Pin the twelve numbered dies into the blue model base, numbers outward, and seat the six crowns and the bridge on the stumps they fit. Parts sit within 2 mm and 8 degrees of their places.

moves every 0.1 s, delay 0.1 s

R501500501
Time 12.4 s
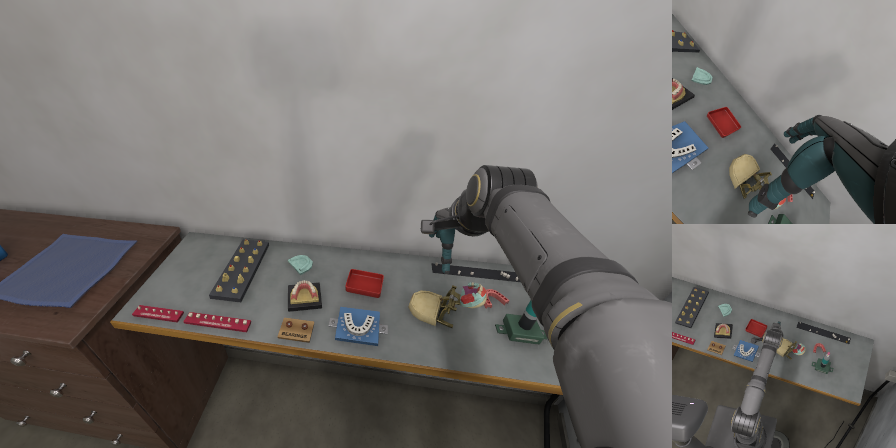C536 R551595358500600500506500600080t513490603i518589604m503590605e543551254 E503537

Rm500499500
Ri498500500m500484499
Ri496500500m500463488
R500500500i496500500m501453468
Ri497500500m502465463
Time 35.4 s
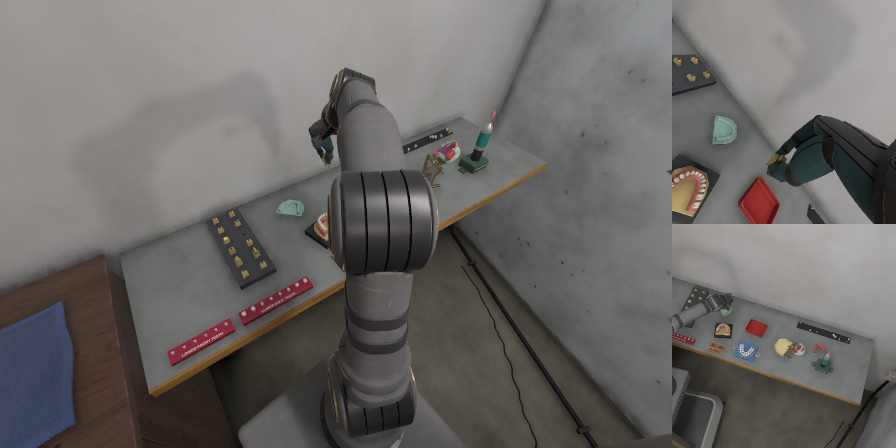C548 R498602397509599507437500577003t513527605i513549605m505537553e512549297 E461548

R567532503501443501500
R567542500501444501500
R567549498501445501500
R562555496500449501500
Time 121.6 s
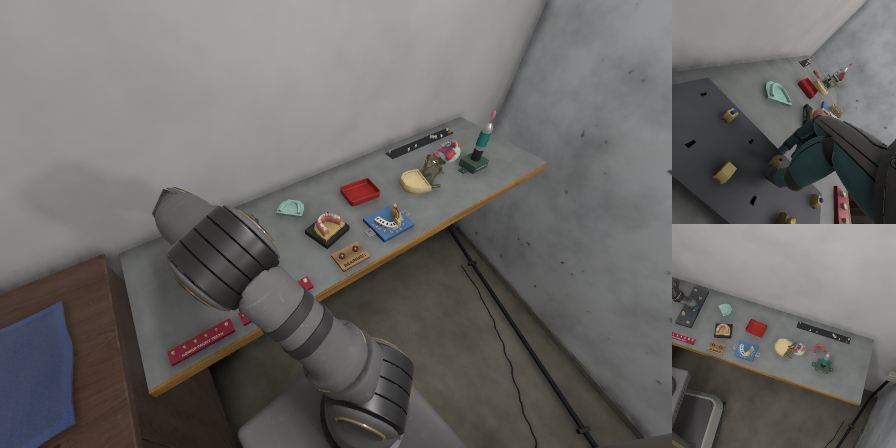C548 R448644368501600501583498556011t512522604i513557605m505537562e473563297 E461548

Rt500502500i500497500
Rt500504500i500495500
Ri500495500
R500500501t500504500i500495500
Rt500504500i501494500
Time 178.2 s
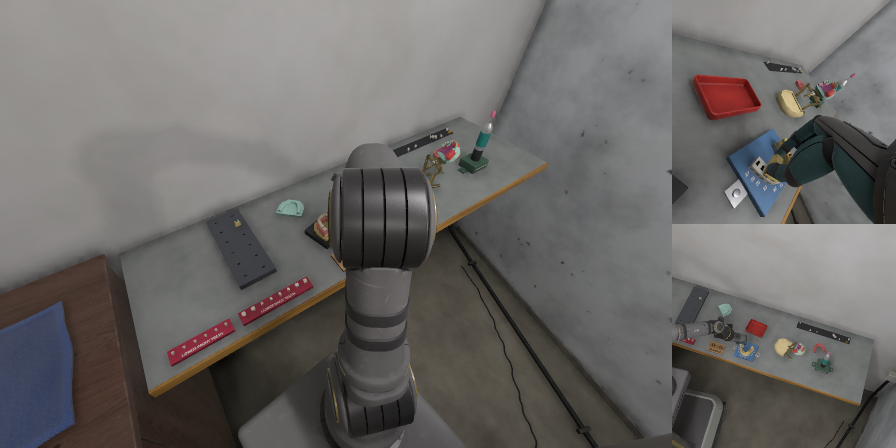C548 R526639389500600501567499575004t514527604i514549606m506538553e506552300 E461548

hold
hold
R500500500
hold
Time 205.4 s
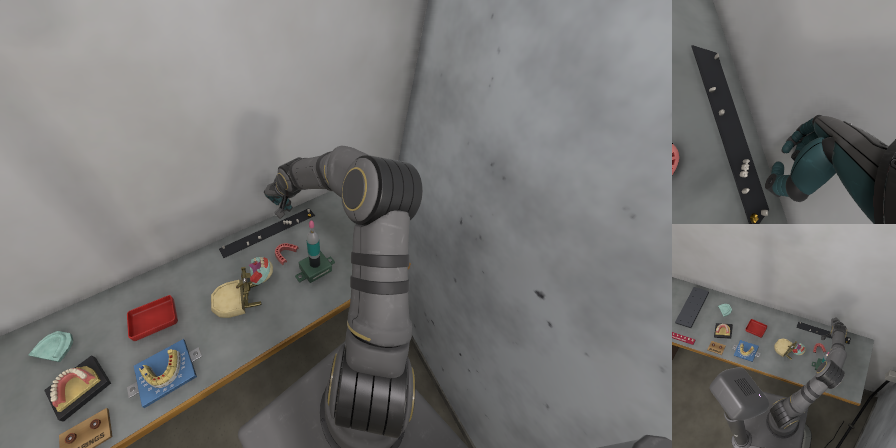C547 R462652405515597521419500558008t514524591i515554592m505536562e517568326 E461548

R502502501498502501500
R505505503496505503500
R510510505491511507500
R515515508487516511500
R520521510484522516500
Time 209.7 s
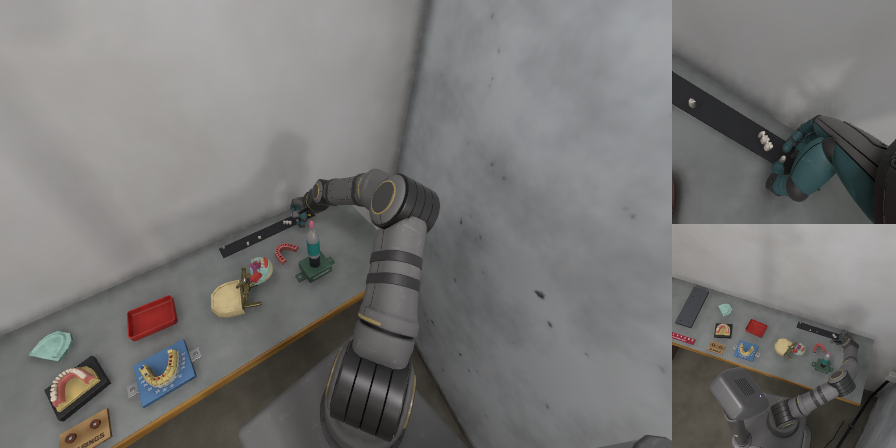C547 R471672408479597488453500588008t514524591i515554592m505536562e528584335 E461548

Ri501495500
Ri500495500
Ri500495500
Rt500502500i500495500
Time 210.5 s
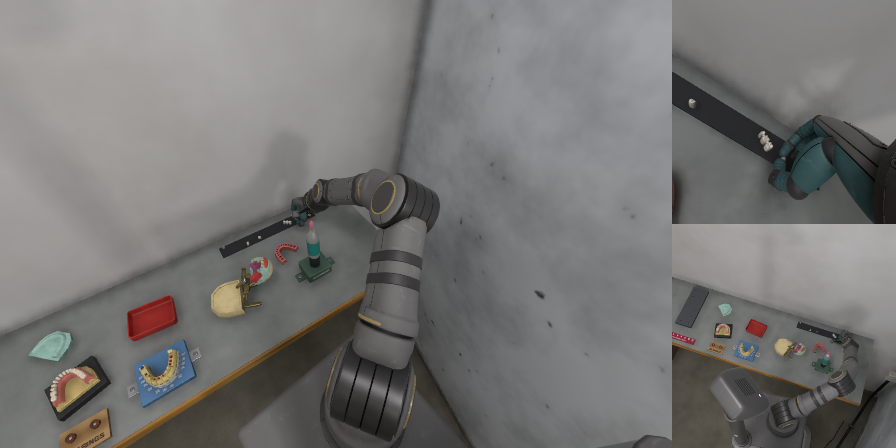C547 R471672408479597488453500588000t514529590i516546592m505536562e528584335 E461548

hold
Ri500498499m500500498
Rm500500498
hold
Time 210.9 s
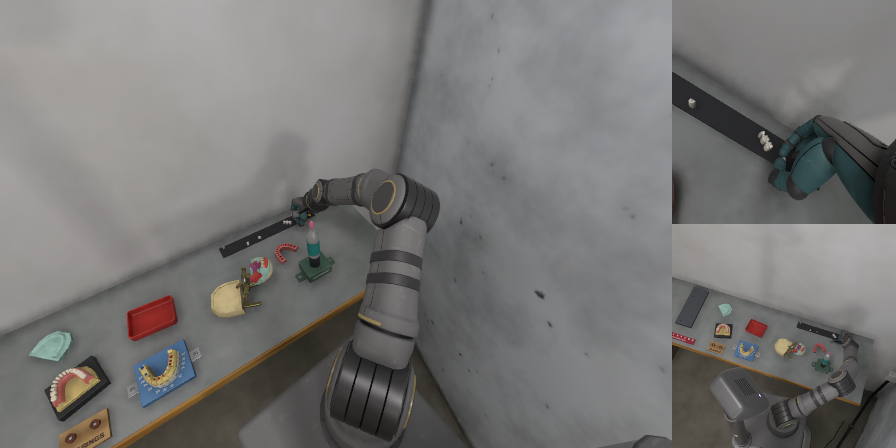C547 R471672409479597488453500588000t515529590i516545592m505537559e528584335 E461548

hold
R500497500
R500493500
R500485498
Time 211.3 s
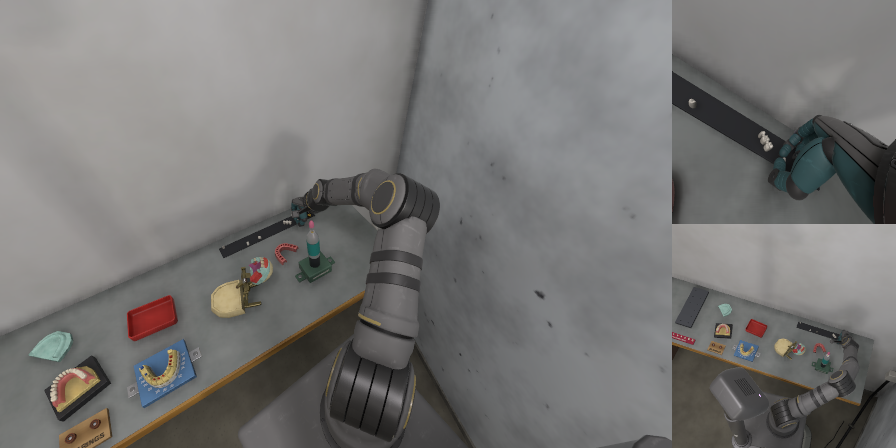C547 R471672408479597488453500588000t515529590i516546592m505537558e528584335 E461548

R499476494500499500500
R497464484500498500500
R495455473500497500500
R492447459500495500500e509457465
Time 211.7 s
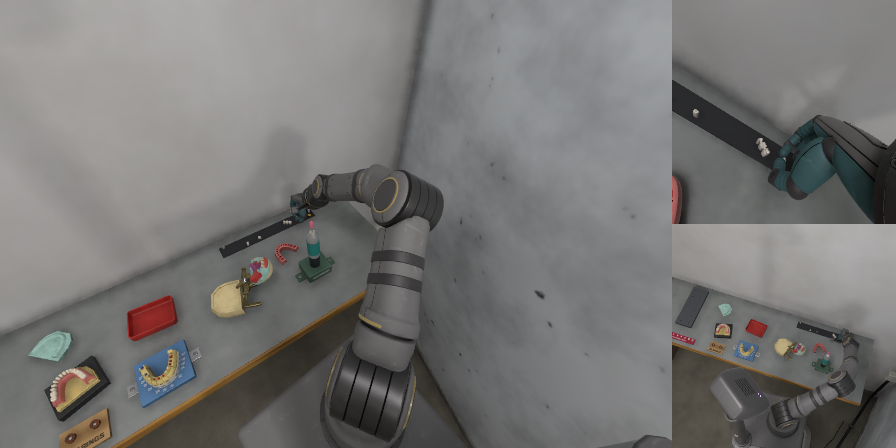C547 R471664406479597488452500588000t515529590i516546592m505537558e529577331 E461548

R488442448500494500500e509454457
R485441439500492500500
R483443434499490500500
R480448430499488500500
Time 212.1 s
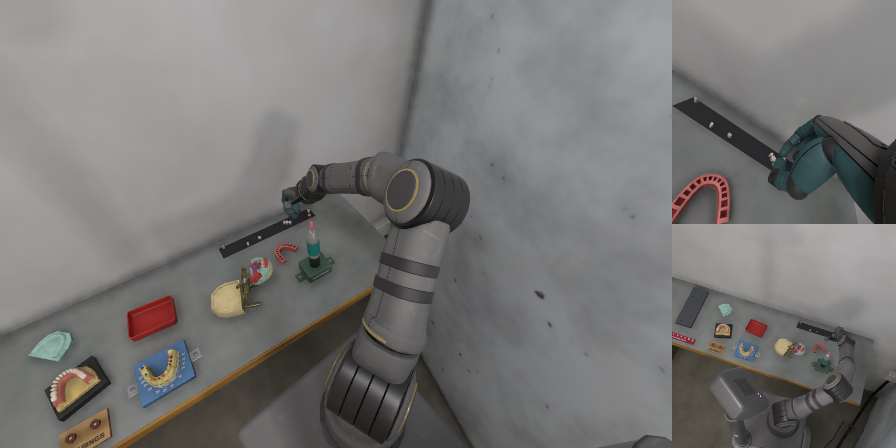C547 R467647391479597488447499585000t515529590i516546592m505537558e532563317 E461548

R477453428499486500500t500503499i501497499m500500499
R473459425499483499500
R470466423499481499500
R467474421499479499500t500504499i500496498m500501499
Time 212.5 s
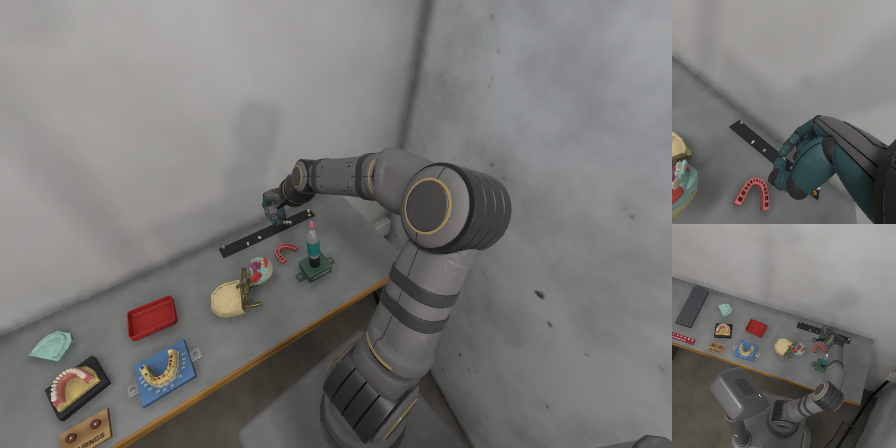C547 R462634372481597486437499578000t515529590i516545592m505537557e533556305 E461548

R463482421499477500500
R460492421499475500500
R457500423499473501500
R455511425499471501500
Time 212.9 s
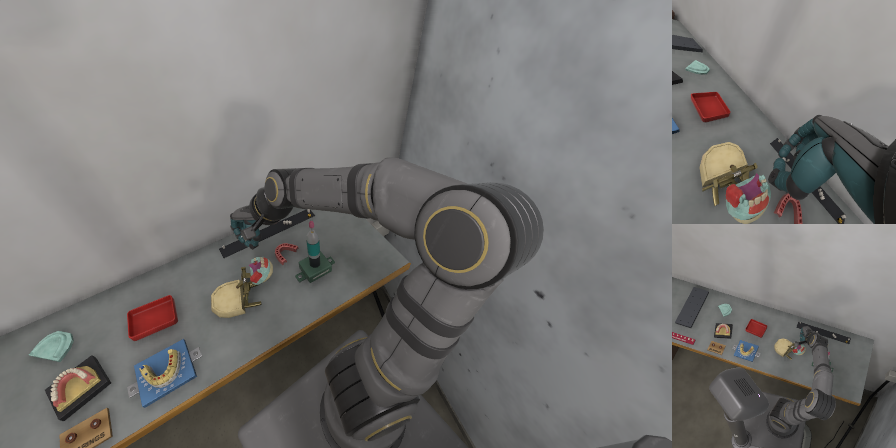C547 R450628345486597481419500559000t515529591i516545592m505537556e535553295 E461548

R453519428499470501500
R451529431499469501500
R450536435499469501500
R450543439500469501500
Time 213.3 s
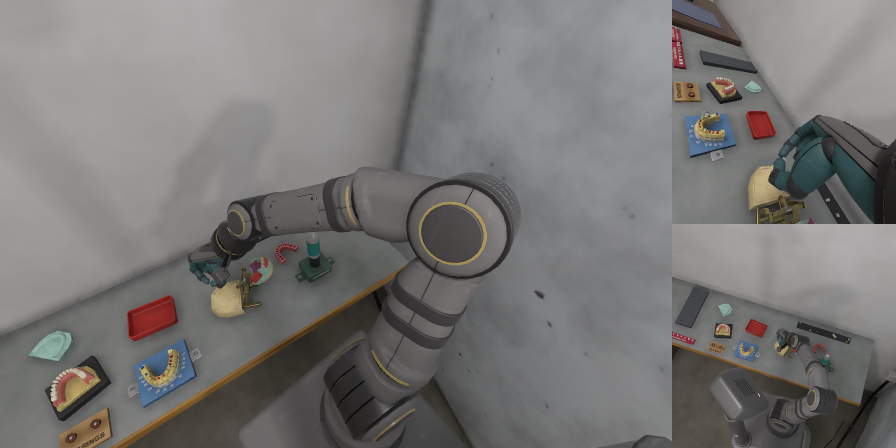C547 R435633326492597477406500533000t515529591i516545592m505537556e527554305 E461548

R452548444500470500500
R457551452500473500500
R464551460500477500500
R474546471500483500500
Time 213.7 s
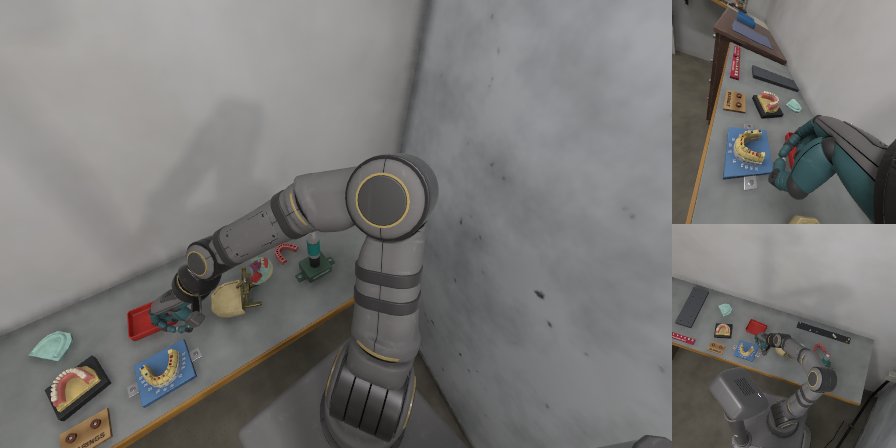C547 R423646308499597476400500504000t515529591i516545592m505537556e516558314 E461548

R484539481500489500500
R492528490500494500500
R497518496
R499509499t501503498i501497498
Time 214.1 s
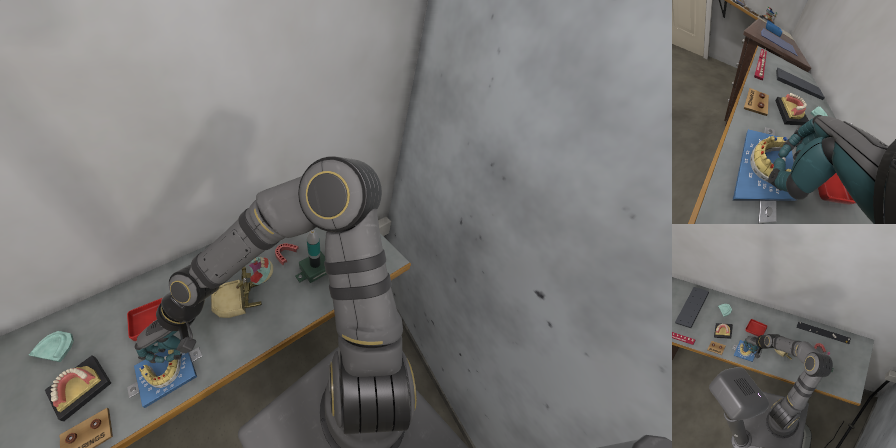C547 R417659300503597476401500489000t515529591i516545592m505537556e503566322 E461548

R500504500
Rm500499501
hold
hold
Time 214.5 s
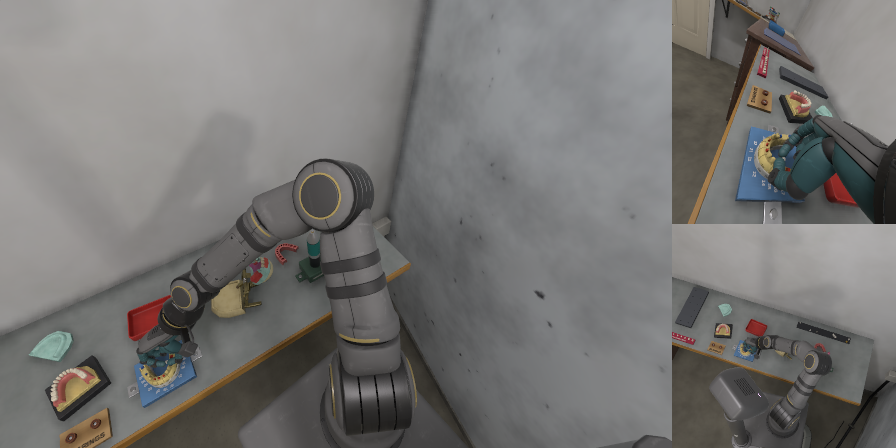C547 R417661300503597476401500488000t515529591i516545592m505536557e501567324 E461548

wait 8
R501501501
R501502501
R501503501
R501504501
hold
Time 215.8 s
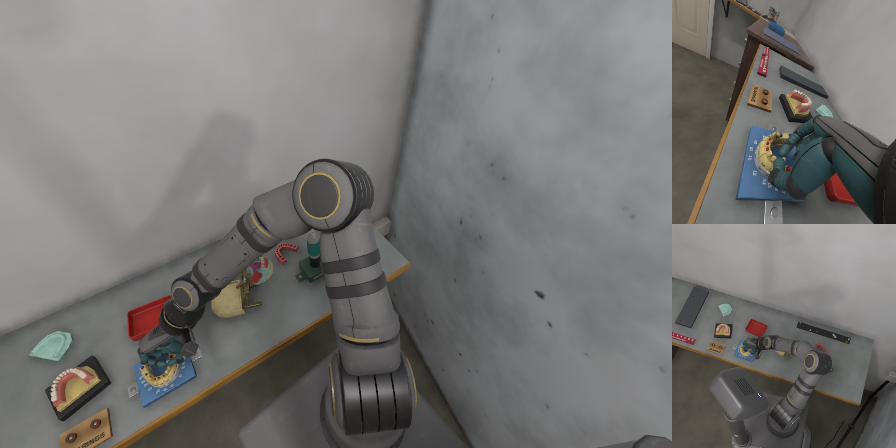C547 R417662300503597476401500488000t515529591i516545592m505536557e501567324 E461548

R500502500
hold
hold
hold
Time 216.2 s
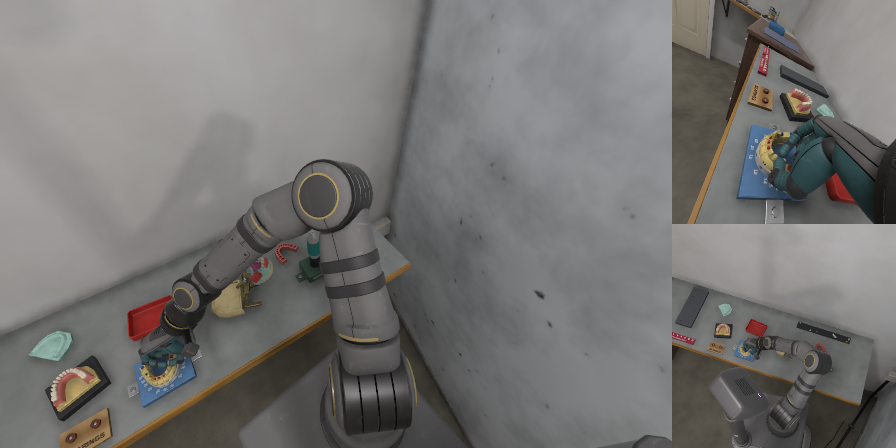C547 R417663300503597476401500488000t515529590i516545592m505536557e501568324 E461548

hold
hold
R500501501
R500502501
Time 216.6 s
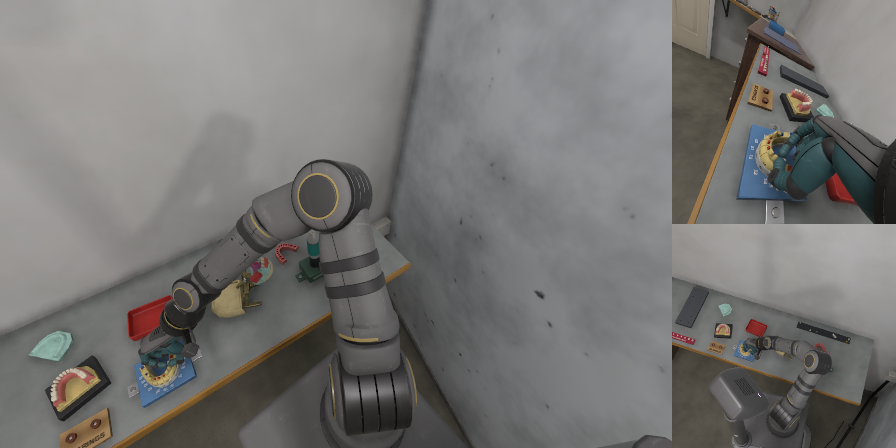C547 R417663300503597476401500488000t515529590i516545592m505536557e501568324 E461548

hold
R501502500
hold
hold
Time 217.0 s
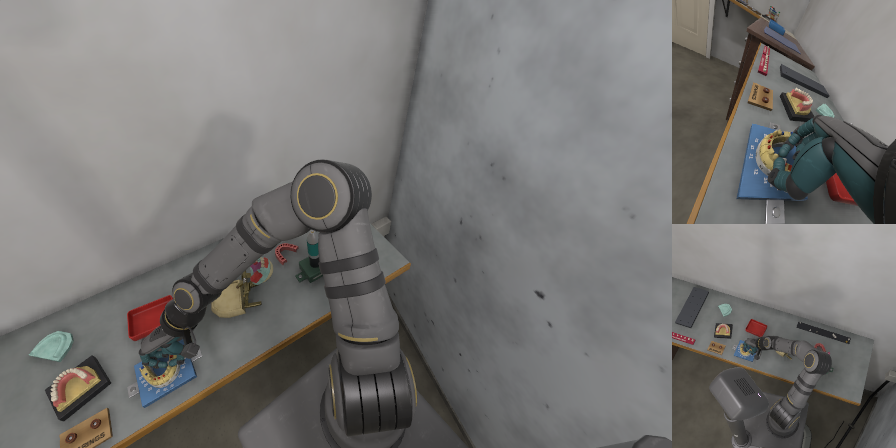C547 R417663300503597476401500488000t515529590i516545592m505536557e501568324 E461548

hold
R500500501
hold
hold
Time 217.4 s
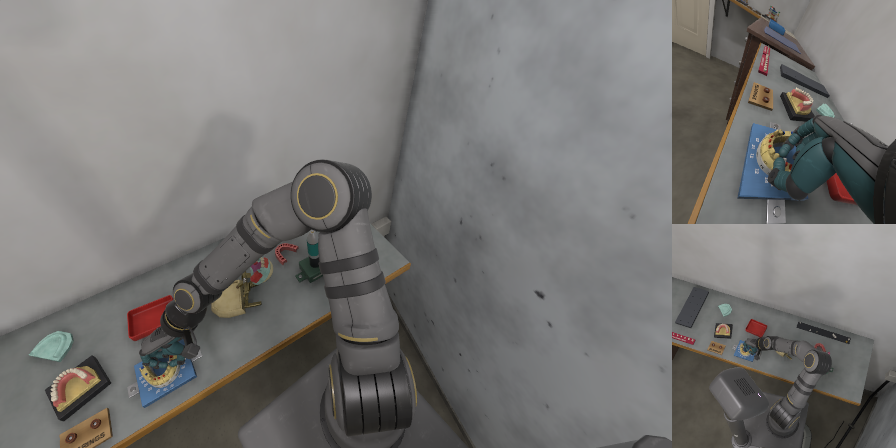C547 R417663300503597476401500488000t515529590i516545592m505536557e501568324 E461548

hold
hold
Rt500502499i500498499
Rt500501500i500499500
Rt500499500i500501500
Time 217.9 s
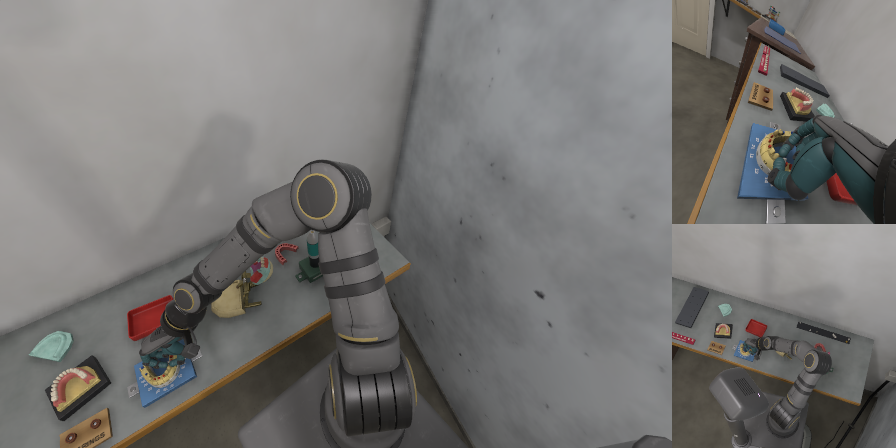C547 R417663300503597476401500488000t515529590i516545592m505536557e501568324 E461548

Rt500498500i500502500
Rt500497500i500503500
Rt500497500i500503500
Rt499495501i499507500m500500502
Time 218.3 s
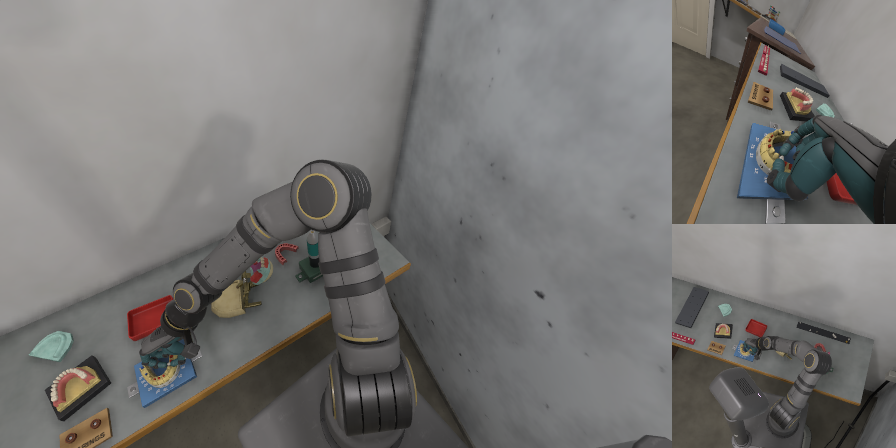C547 R417663300503597476401500488002t515527590i516548592m505536557e501568324 E461548

Rt500497500m500500504
Rt500499500m500500504
Rm500500503
hold
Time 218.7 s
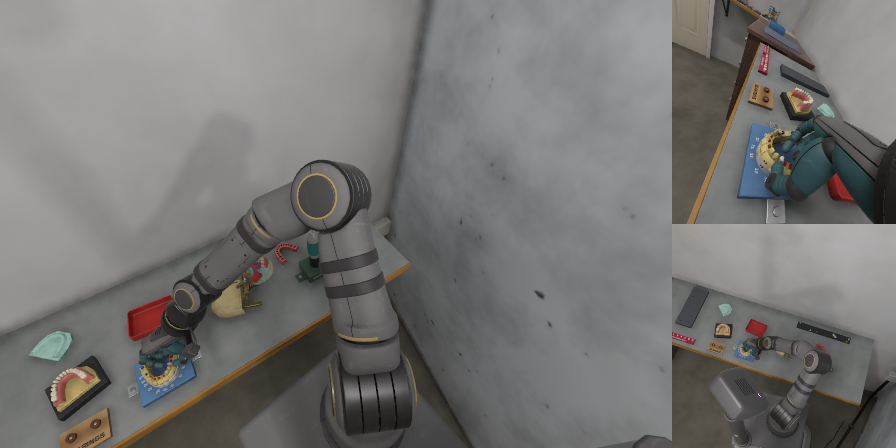C547 R417663300503597476401500488008t515524591i515554592m505536562e501568324 E461548

Rt499500500m500500501
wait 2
R500497500
R500493500
R500487500
R501483500
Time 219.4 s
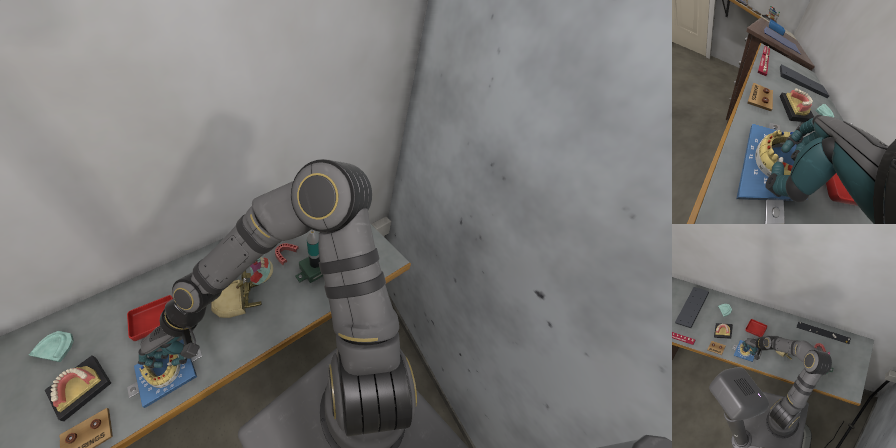C547 R417662300503597476401500488008t514524591i515554592m505536562e501568324 E461548

R501483501
R501485501
hold
hold
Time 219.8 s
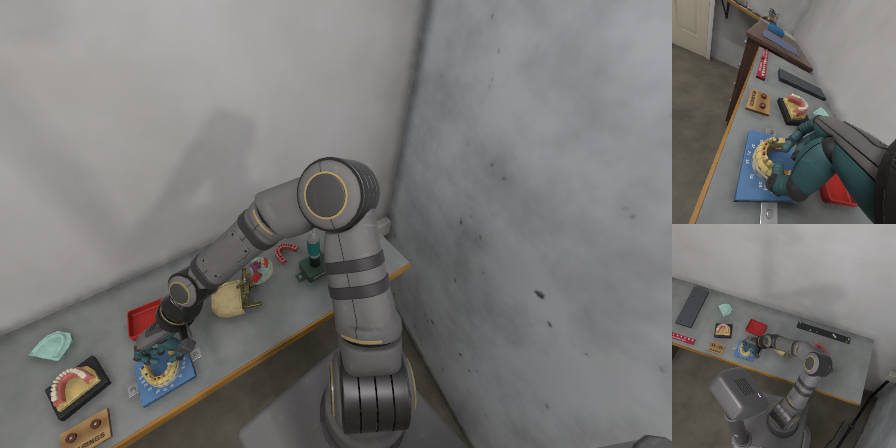C547 R417658300503597476401500488008t514524591i515554592m505536562e503566322 E461548

hold
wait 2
Re497497495
Re494493490
Re492490485
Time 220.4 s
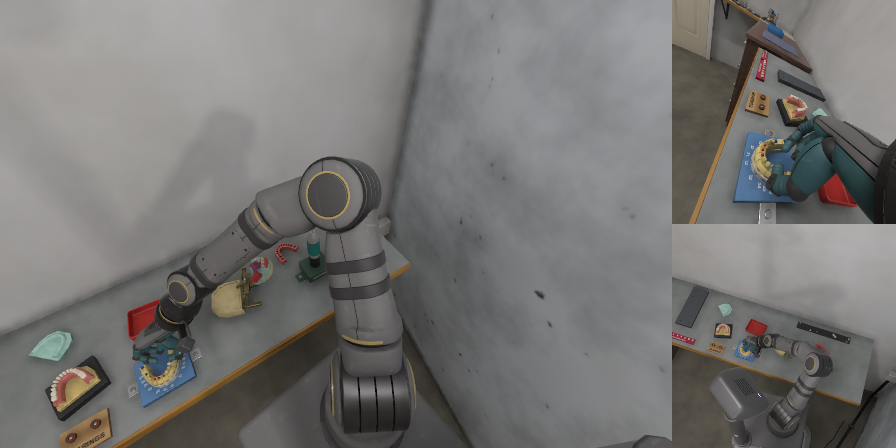C547 R417657300503597476401500488008t514524591i515554592m505536562e504565322 E461548

Re490488482
Re489488481
Re489488479
Re488488478
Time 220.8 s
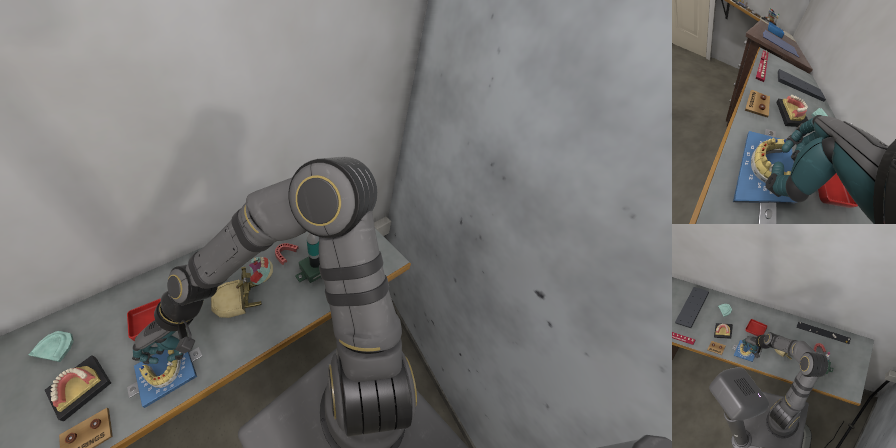C547 R417657300503597476401500488008t514524591i515554592m505536562e500561315 E461548

Re487489476
Re486489474
Re486490474
hold
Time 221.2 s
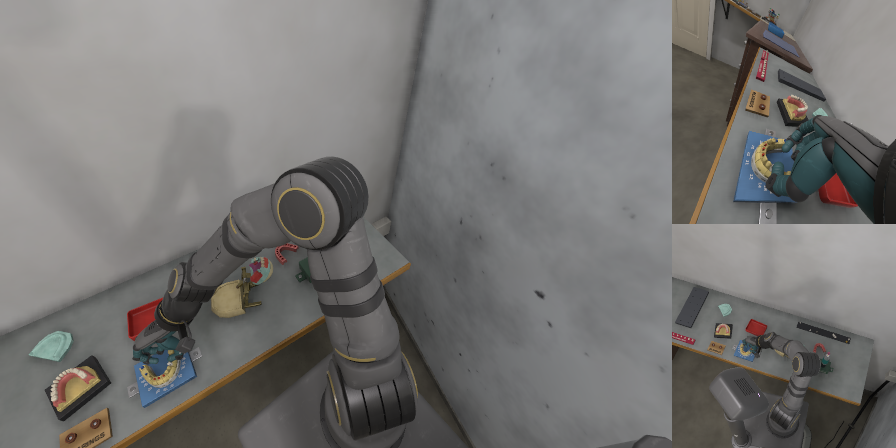C547 R417657300503597476401501488008t514524591i515554592m505536562e497558310 E461548

hold
hold
hold
hold
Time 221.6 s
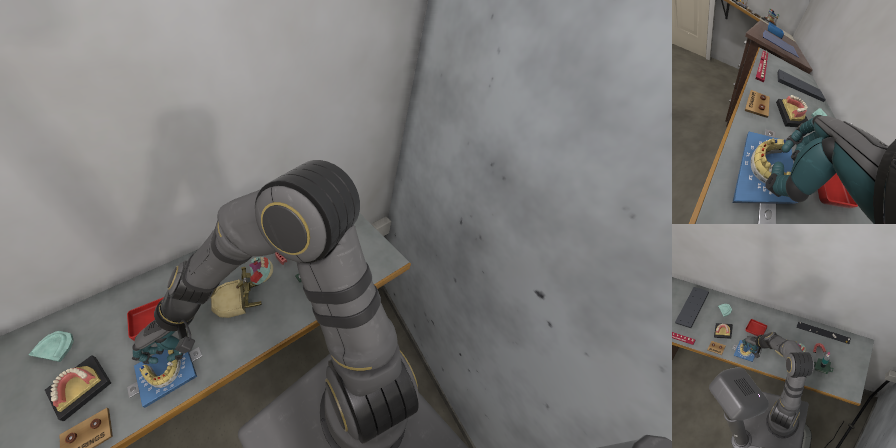C547 R417657300503597476401500488008t514524591i515554592m505536562e495556306 E461548

R500499507
R499499516501499500500
R499499533502498500500
R499498549503497500500
R501498565504497501500
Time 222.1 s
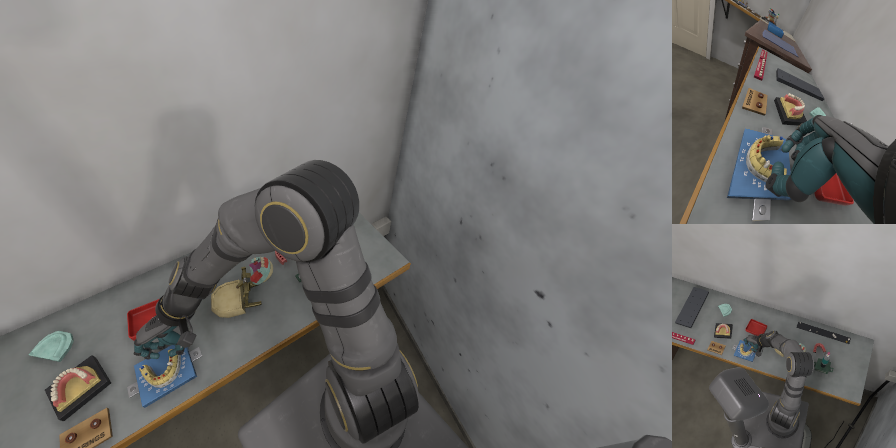C547 R416657303503597476401500487008t514524591i515554592m505536562e495557306 E461548

R504499577505497501500
R508500584506496501500
R512501587507496501500
R516503587507496501500
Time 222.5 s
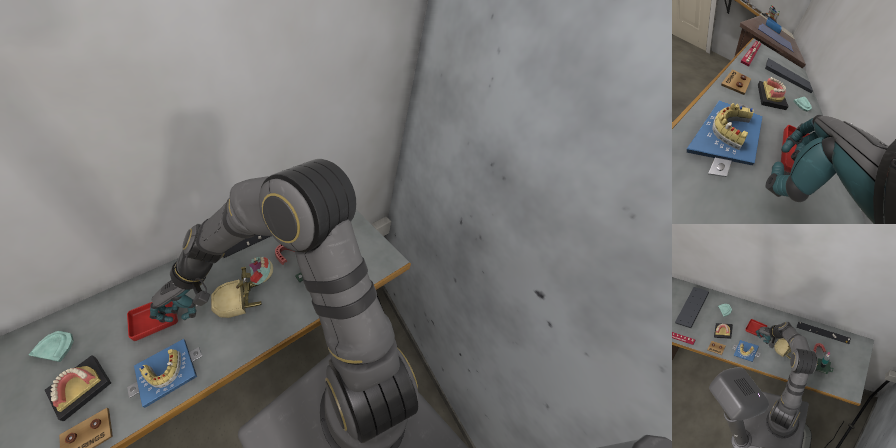C547 R417656324503598481401500484008t514524591i515554592m505536562e494561313 E461548

R521504586507496501500
R526506584507495501500
R531507583507495501500
R536508581506496501500
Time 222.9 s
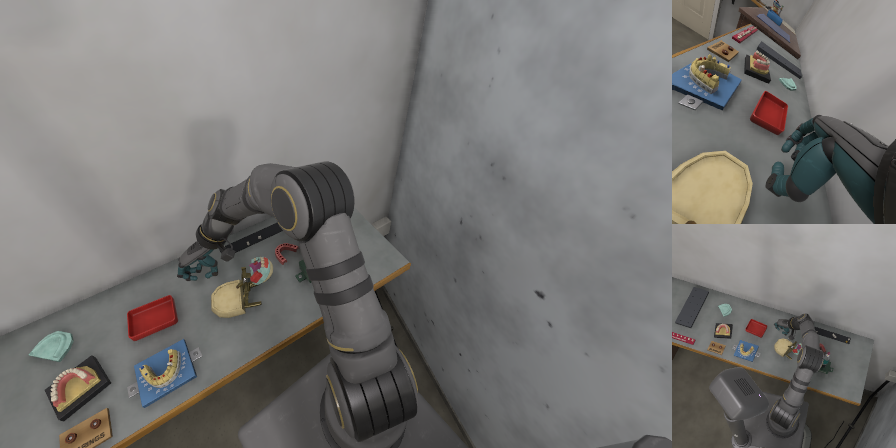C547 R423658354503599489402500478008t514524591i515554592m505536562e495570324 E461548

R539509578506496502500
R542511574506496502500
R543513569506496502500
R539515558505497501500
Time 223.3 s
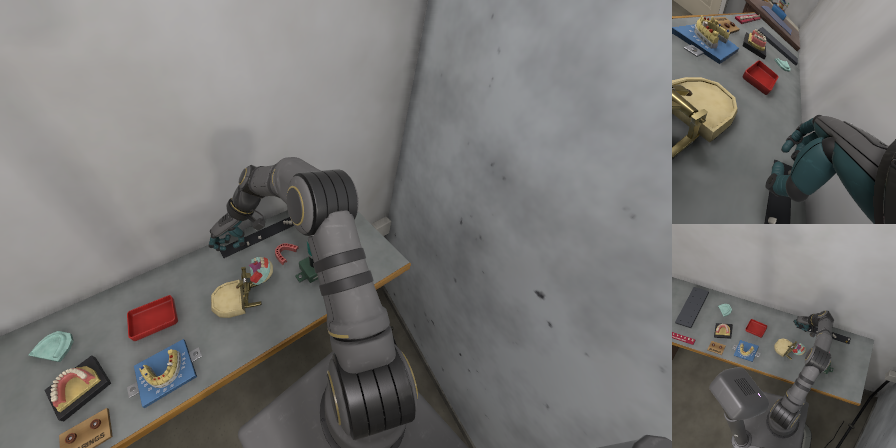C547 R433660375501600494403500475008t514524591i515554592m505536562e497578331 E461548

R532515545504498501500
R521513530503498500500
R513510517502499500500
R506507508
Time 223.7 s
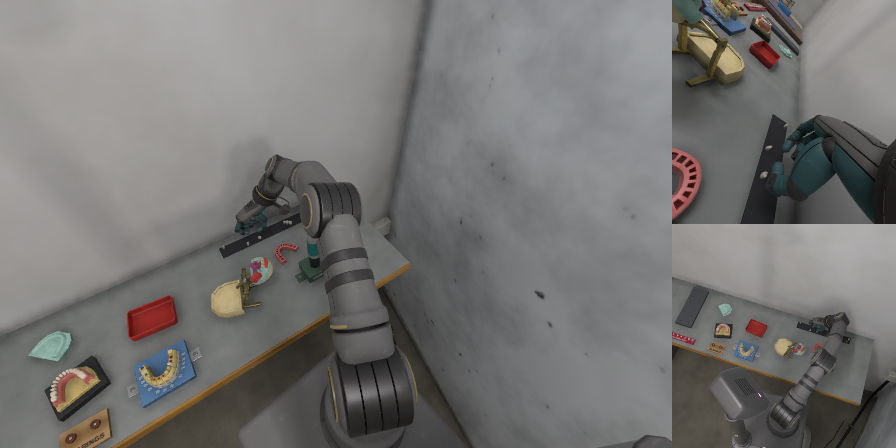C547 R443664391500600499404500472008t514524591i515554592m505536562e500588337 E461548

hold
hold
hold
hold
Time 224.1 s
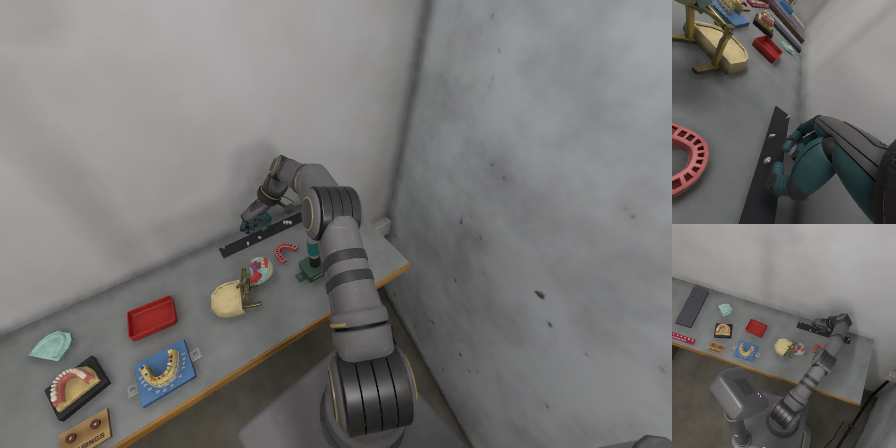C547 R445666393501600500404500471008t514524591i515554592m505536562e500591338 E461548

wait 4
R500502499
R500505498500499500500
R500511496
R500515496500498500500
R500515497
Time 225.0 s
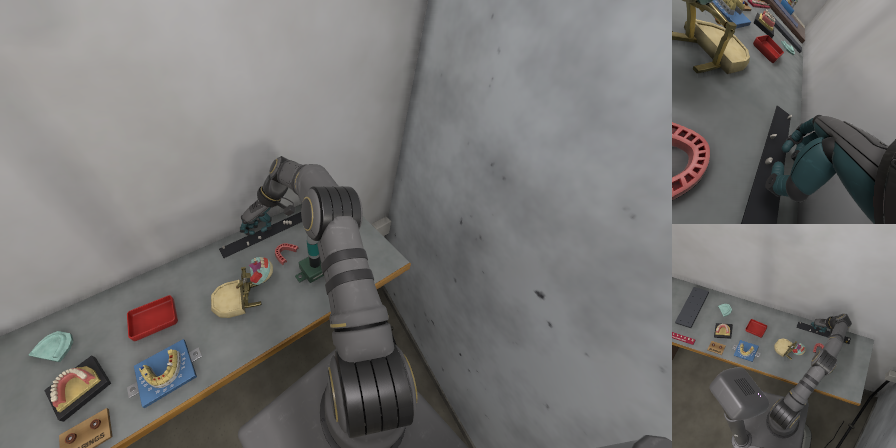C547 R445668393501600500404500471008t514524591i515554592m505536562e500591338 E461548

R500513498
R500508499
hold
hold
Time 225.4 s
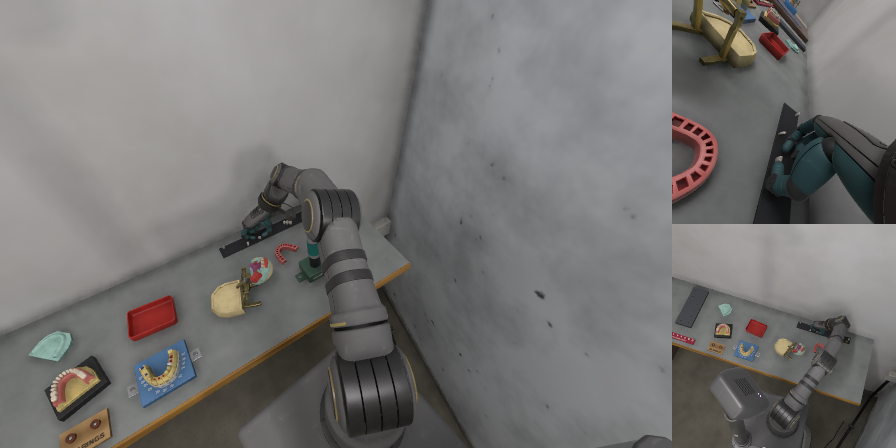C547 R445672392501600500405500469008t514524591i515554592m505536562e500593339 E461548

hold
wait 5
Rt500505500i500494500
hold
Ri500494500
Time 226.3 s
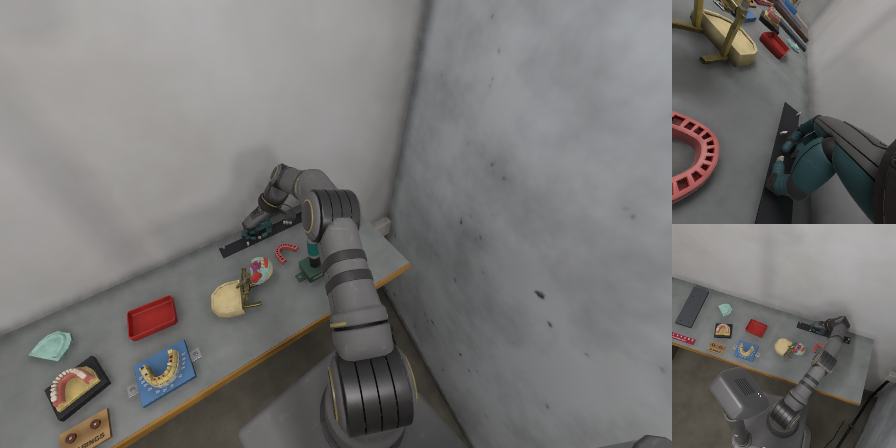C547 R445672392501600500405500469003t514527591i515550592m505536562e500593339 E461548

Ri501494500
Ri501494499
Ri500497499
Rt500501498i500498498
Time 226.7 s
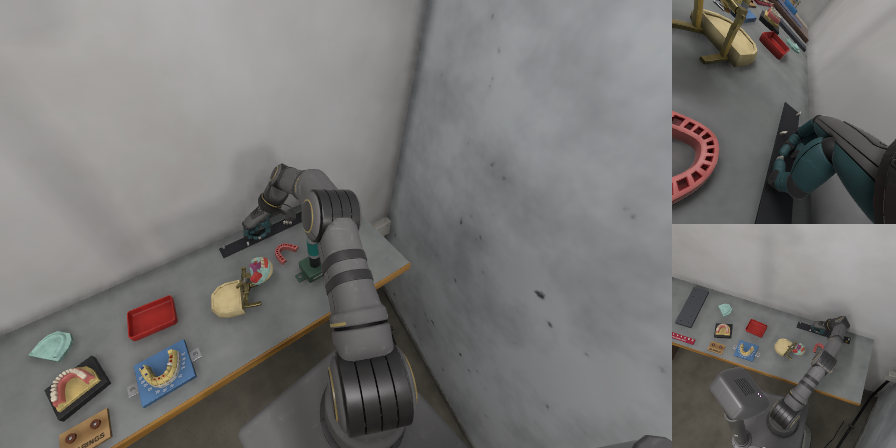C547 R445672392501600500405500469000t514528591i516545592m505536562e500593339 E461548

Rt501502498m500500498
Rt501504498i501496498m500500497
hold
Rm500500497
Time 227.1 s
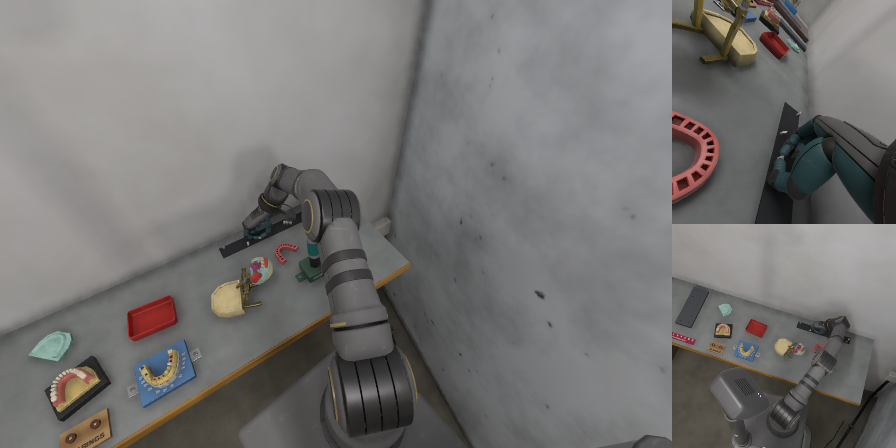C547 R445672392501600500405500469000t515529590i516545592m505536560e500593339 E461548

hold
Rm500500498
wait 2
R501497500
R500493499
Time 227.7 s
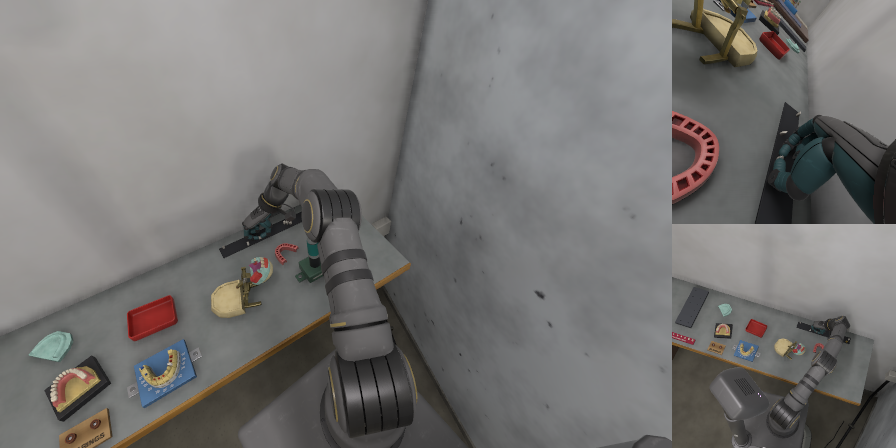C547 R445672392501600500405500469000t515529590i516545592m505536557e500593339 E461548

R500486497m500501499
R498479493
R494472482500501500500e500468486
R490467470
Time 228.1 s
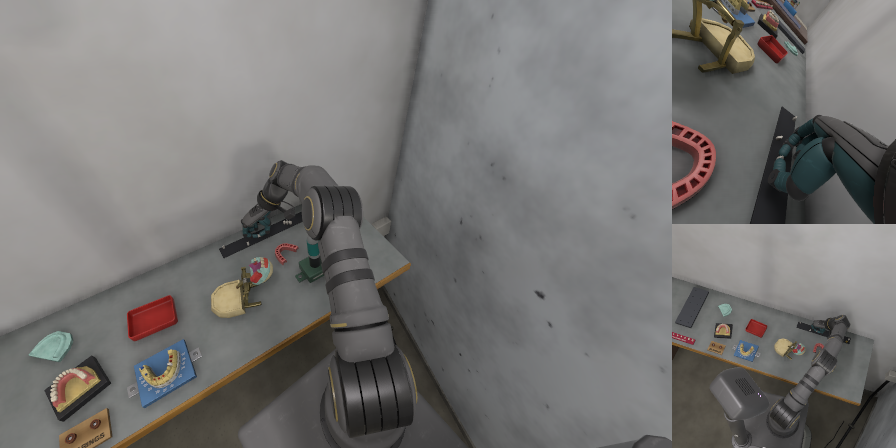C547 R444668391501600500405500469000t515529590i516545592m505537556e500591338 E461548

R485465453500501500500
R481466440500502500500
R478469430
R476472424500502500500
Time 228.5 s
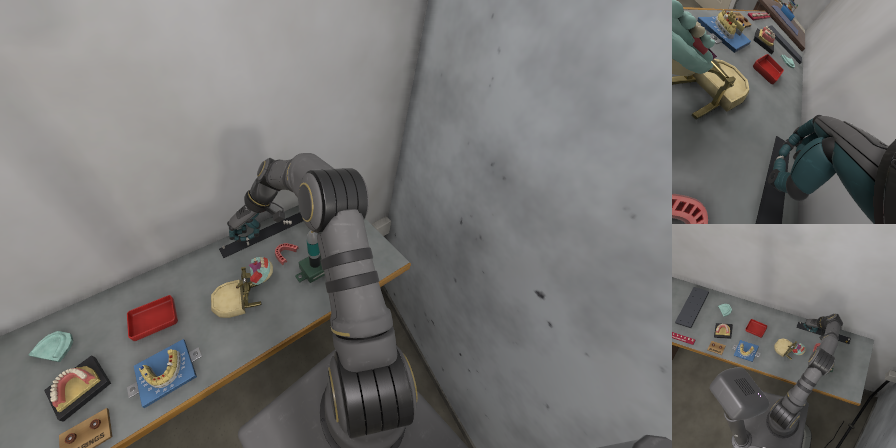C547 R440658377500600500404500471000t515529590i516545592m505537556e501576331 E461548

R475477421499502500500
R475481419499502500500
R474486418499502500500
R474491418499502500500
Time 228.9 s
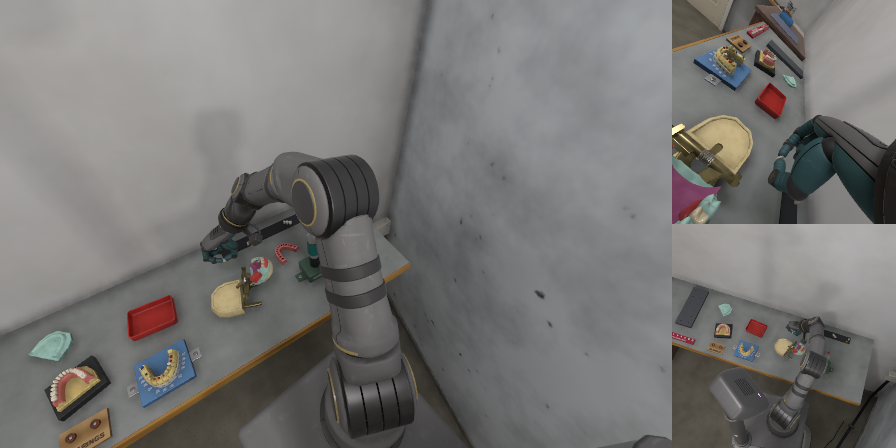C547 R431650350500600500404500474000t515529590i516545592m505537556e501560314 E461548

R474496418499502500500
R474502418499502500500
R475507419500502500500
R476512422500502500500
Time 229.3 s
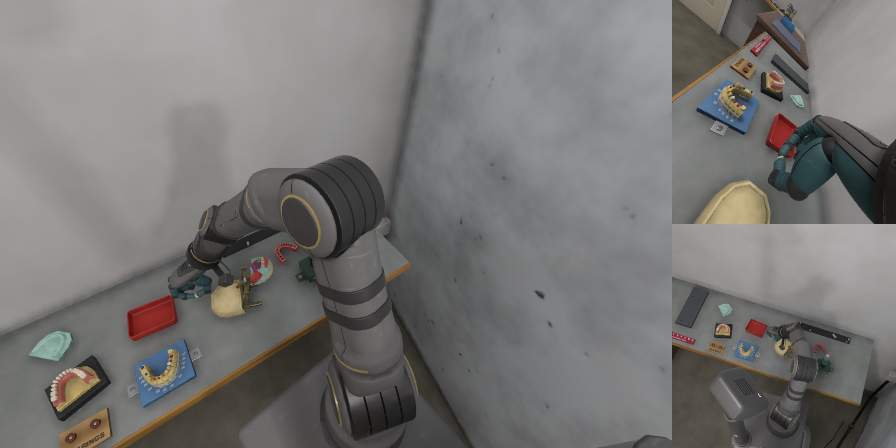C547 R424649328500600500403500476000t515529590i516545592m505537556e501555306 E461548

R479517430500502500500
R482521442
R487523459
R492522474500501500500
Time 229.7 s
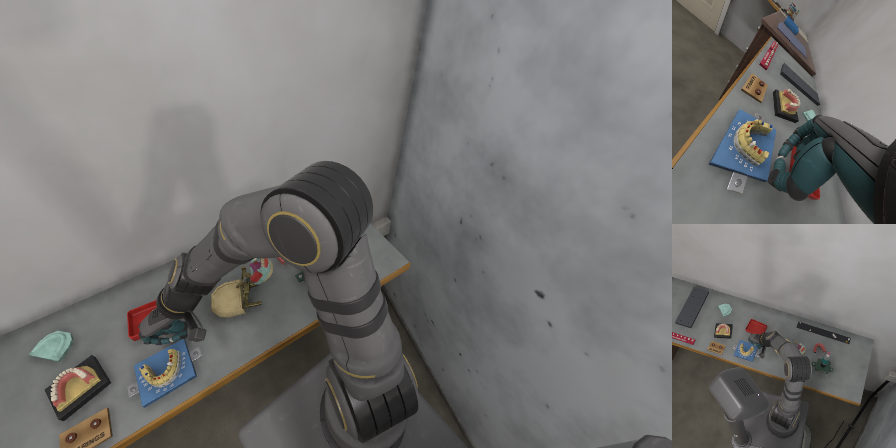C547 R418655307500600500403500478000t515529590i516545592m505537556e498553301 E461548

R496519487
R498514494
hold
hold
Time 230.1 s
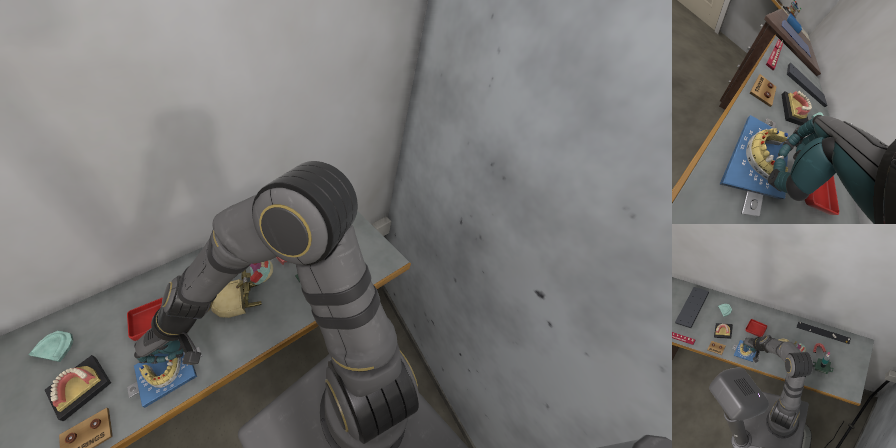C547 R416660302500600500402500478000t515529590i516545592m505537556e495556305 E461548

hold
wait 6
R500501501
R500503501
R500504501
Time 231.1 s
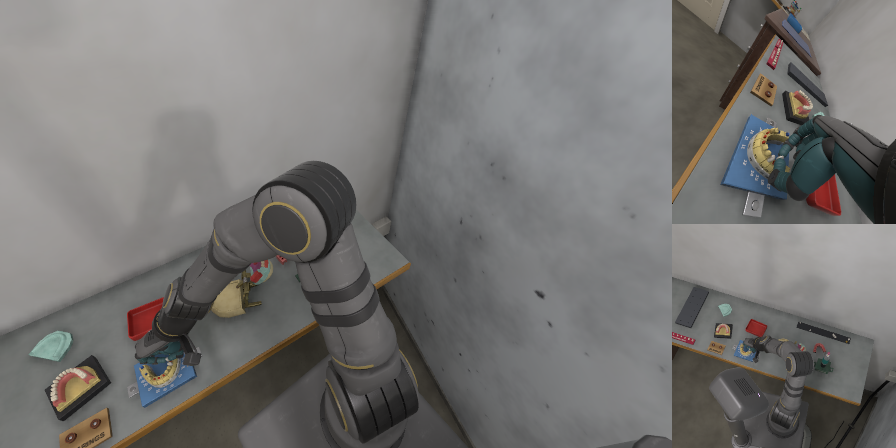C547 R416661302500600500402500478000t515529590i516545592m505537556e494557306 E461548

R501504501
R501503501
hold
hold
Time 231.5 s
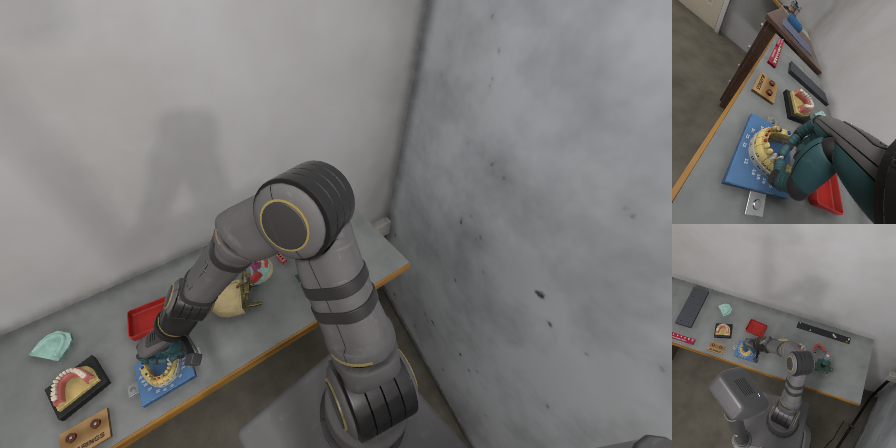C547 R416662302500600500402500478000t515529590i516545592m505537556e494558308 E461548

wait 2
R500500500
R500501500
R500502500
hold
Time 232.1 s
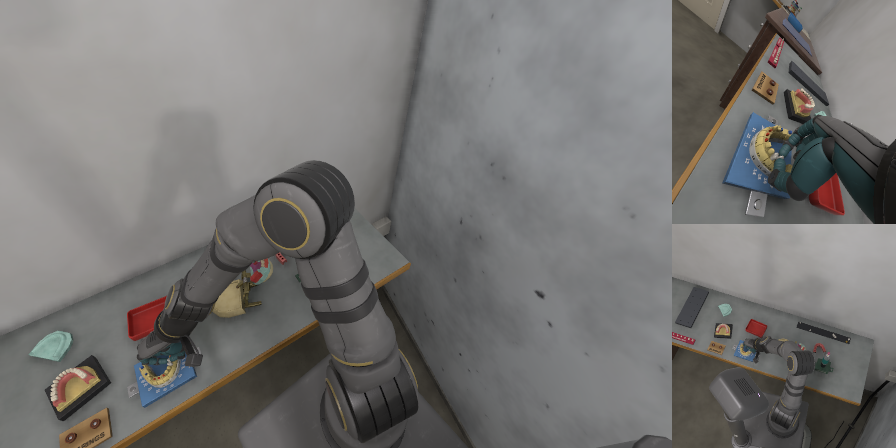C547 R416663302500600500402500478000t515529590i516545592m505537556e494558308 E461548

R500502501
hold
hold
hold
